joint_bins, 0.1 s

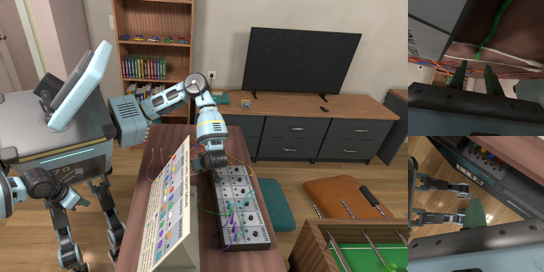R joints 139 30 -102 137 -78 45 -5, 285 10 60, -17 50 -85, 95 31 -1, 0. L joints 4 127 -5 111 124 -93 9, 272 489 36, -73 8 -68, -11 -99 -1, 34. Torso joints 344. Base. Camera 1005 -9 781, -68 48 -55, 54 84 7

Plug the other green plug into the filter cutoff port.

128 128 128 128 128 128 128 1 128 128 128 128 128 128 128 42 128 128 128 128
